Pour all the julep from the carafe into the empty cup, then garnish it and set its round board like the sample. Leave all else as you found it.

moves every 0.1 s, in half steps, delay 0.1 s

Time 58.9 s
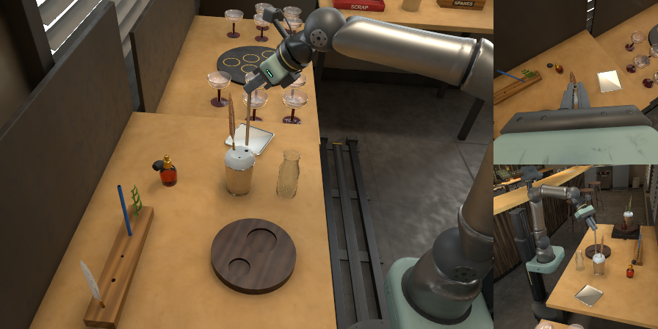C542 R511627447445576535554500584007e623591385

hold
hold
R500512496
R500522496
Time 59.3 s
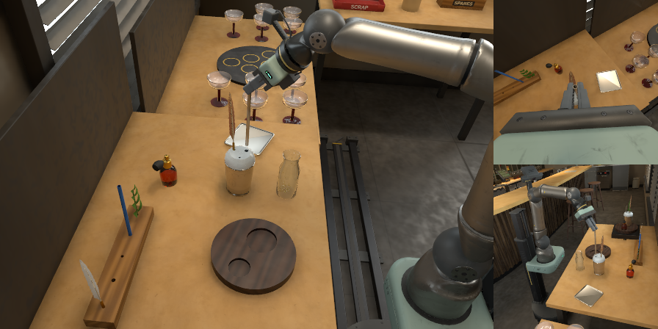C542 R511628447445576536554499584007e623591385

R499524498
R500522500
R500534500
R500550500
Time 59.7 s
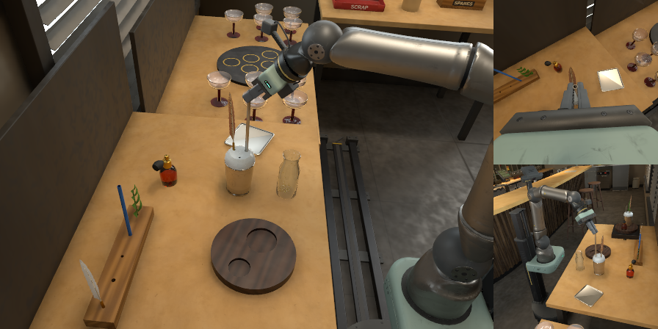C542 R511634446445576536554499584007e624591385

R500566500
R500576500
R500580500
R502574499
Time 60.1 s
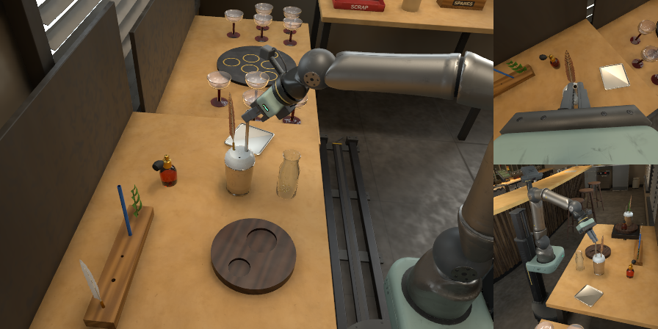C542 R511650446445575536554499584007e622591385

R502556499
R500538500
R500524500
R500514500
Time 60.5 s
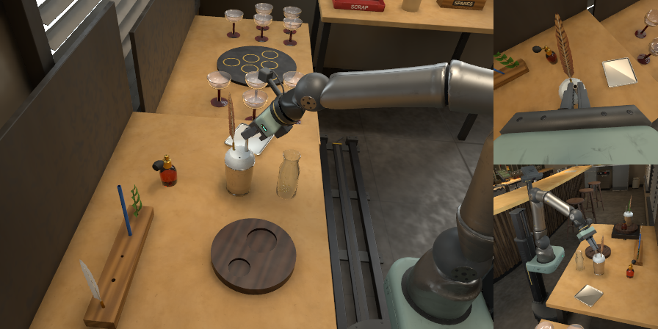C542 R511660446445576536554499584007e621591386

hold
hold
hold
R500500500500500500511
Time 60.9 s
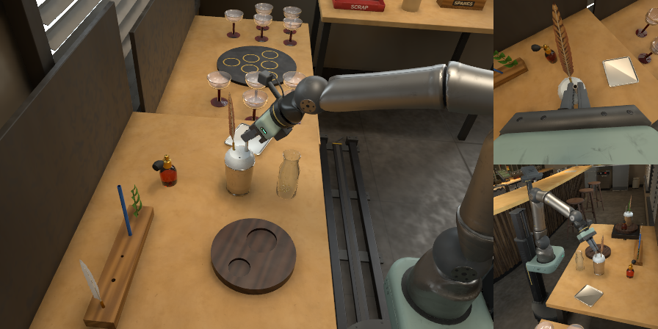C542 R511660446445576536554499584007e620591386

hold
hold
hold
R507496496
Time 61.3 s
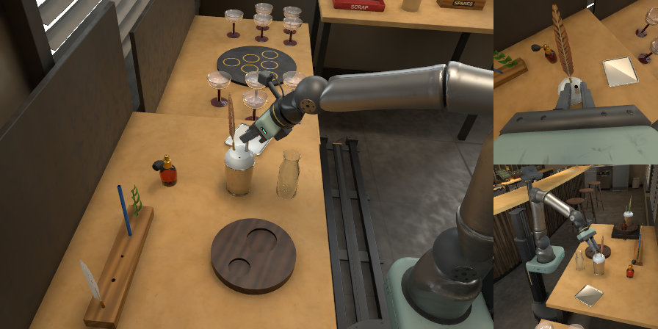C542 R511660446445576536554499584018e620591386

R518488488
R526478469500498500504
R525470450500494500500
R501470436499488498507
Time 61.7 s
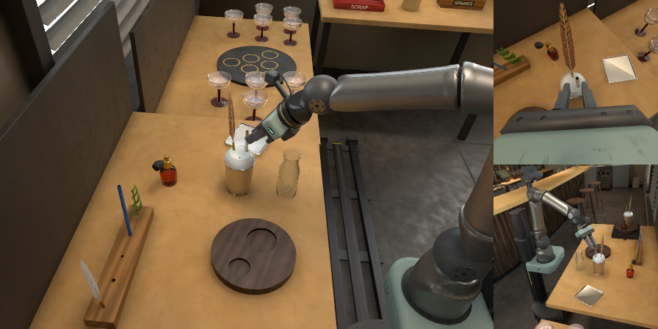C542 R515656440444575535552499585022e628591383

R463482429498482497500
R432498435498478497505
R416512448498478497500
R410522458499478498505
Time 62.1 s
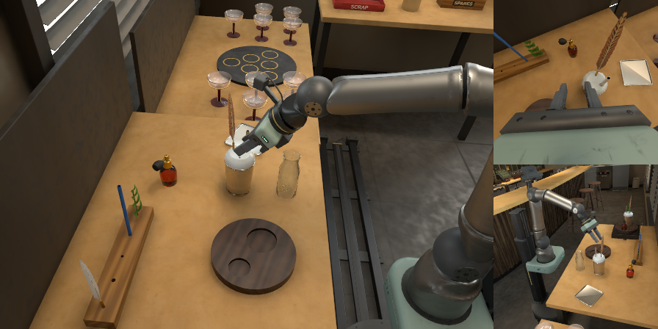C542 R503654426442577525539499592034e621591384

R408526462499478498500
R410528465499478498503
R410530470499478498500
R409534473499478498500
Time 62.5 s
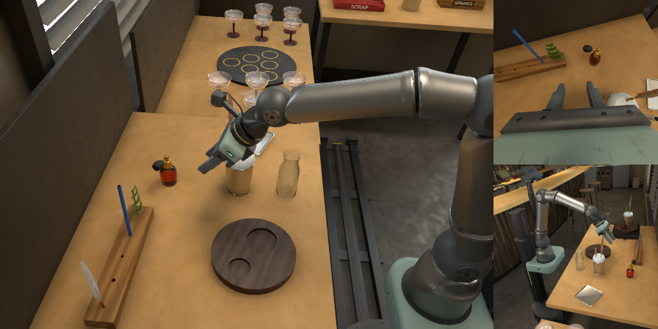C542 R483661418440579515523499597042e603594387

R411536476499478498500
R412538478499478498504
R420536483499480498500
R433530487499484498500
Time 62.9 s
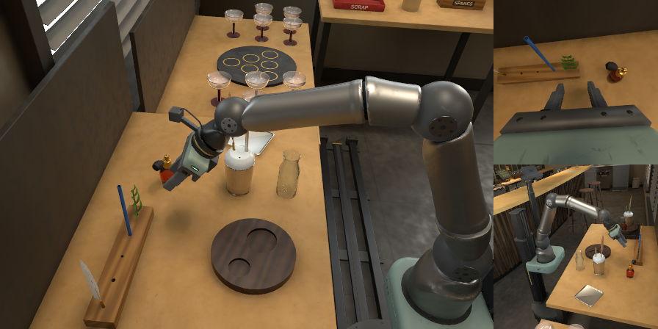C542 R464669414440580504507499600046e585602392

R453522490499488498500
R474512494
R490504499
hold
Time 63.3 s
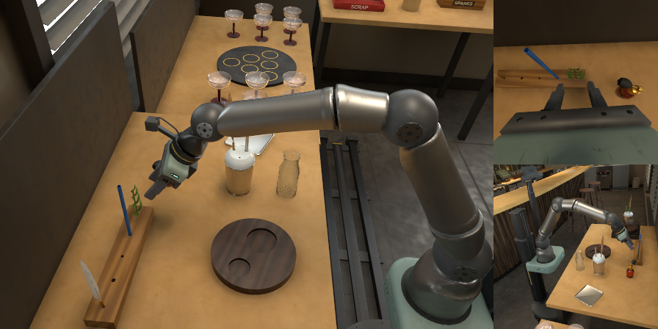C542 R457672412441581501501500600046e578606394

hold
hold
hold
R489506501
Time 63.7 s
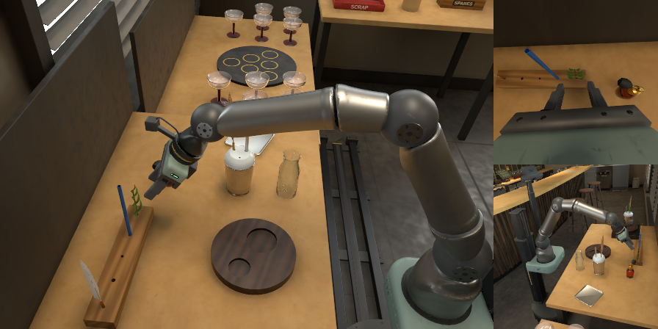C542 R457672412441581501501500600046e578606394

R478512501498498501497
R466520501
R460518502501500502497
R462518498
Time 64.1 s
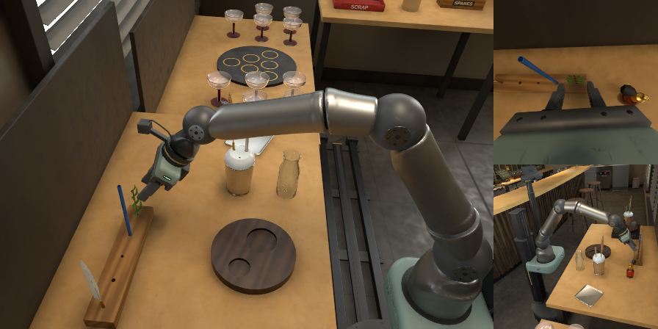C542 R450675413440580500501500600040e572611395

R474512498
R488506500
hold
hold
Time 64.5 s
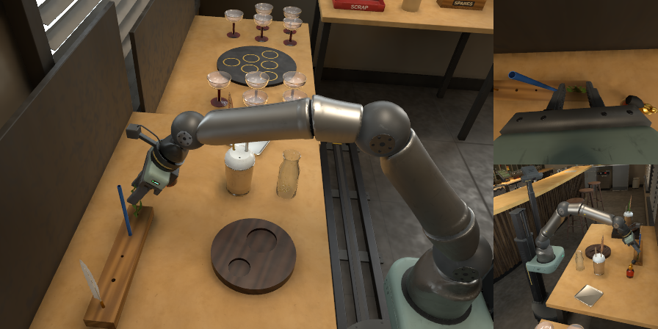C542 R447677412440580501501500600040e569613395

R500500500500500500497
R500500500500500500496
hold
R500500500500500500497
hold
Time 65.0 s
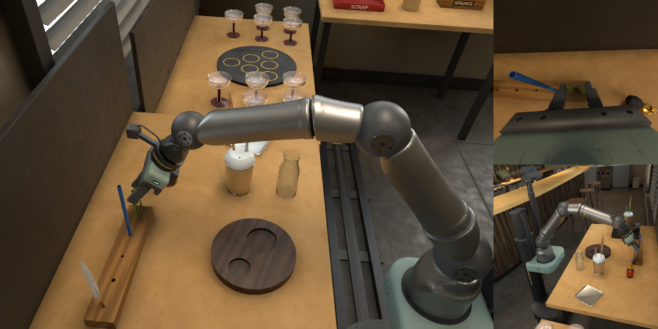C542 R447677412440580501501500600035e569613395

hold
hold
hold
R500490500500500500497
R500476500500500500496
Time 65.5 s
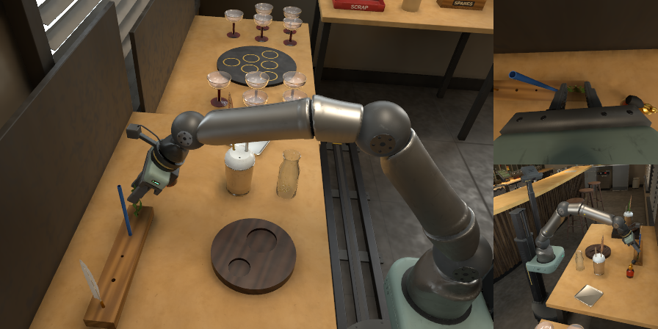C542 R447677412440580500501500600033e569613395

R500462500
R503454501
R516444505500506500500
R537438509500514500500
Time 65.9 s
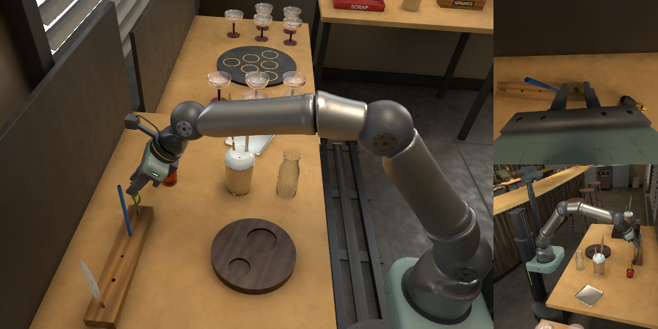C542 R447668413440580501501500600030e572611394

R561440512500522500500
R580448517499528498500
R590452521499530498500
R590454526500530500500
